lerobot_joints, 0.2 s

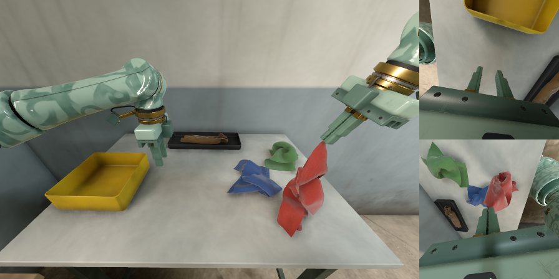R joints 129 61 -81 103 155 -122 -9, 504 -279 1077, 16 26 -95, -97 -12 -20, 2. L joints 120 31 -87 91 146 -124 15, 549 143 981, 0 0 -100, 100 0 0, 30. Torso joints 189. Base. Head 0 32. Camera 226 0 1243, 85 0 -52, 0 -100 0
{"right_j1.pos": 129.4, "right_j2.pos": 61.2, "right_j3.pos": -80.9, "right_j4.pos": 102.6, "right_j5.pos": 154.6, "right_j6.pos": -121.6, "right_j7.pos": -8.7, "right_grip.pos": 1, "left_j1.pos": 119.6, "left_j2.pos": 31.1, "left_j3.pos": -87.0, "left_j4.pos": 91.4, "left_j5.pos": 145.9, "left_j6.pos": -124.4, "left_j7.pos": 15.2, "left_grip.pos": 27, "t1.pos": 188.8, "forward.pos": 0.0, "left.pos": 0.0, "turn_left.pos": 0.0, "pan.pos": 0.0, "tilt.pos": 31.6}

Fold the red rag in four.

{"right_j1.pos": 132.8, "right_j2.pos": 59.4, "right_j3.pos": -79.4, "right_j4.pos": 100.8, "right_j5.pos": 158.6, "right_j6.pos": -120.9, "right_j7.pos": -5.5, "right_grip.pos": 1, "left_j1.pos": 119.6, "left_j2.pos": 31.1, "left_j3.pos": -87.0, "left_j4.pos": 91.4, "left_j5.pos": 145.8, "left_j6.pos": -124.4, "left_j7.pos": 15.2, "left_grip.pos": 27, "t1.pos": 188.8, "forward.pos": -0.2, "left.pos": 0.0, "turn_left.pos": 0.0, "pan.pos": -0.1, "tilt.pos": 31.6}
